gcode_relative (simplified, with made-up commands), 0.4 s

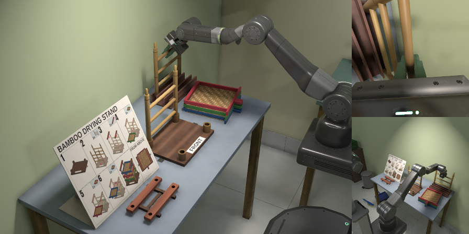R 921 -128 215, 62 -2 -78, 78 -2 62, 13. Base. Camera -87 1632 1253, 39 -72 -57, -88 -47 -1

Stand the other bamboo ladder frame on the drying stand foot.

G91 G1 X-41.6 Y5.7 Z37.9 A0.0 B0.0 C0.0 S0.0
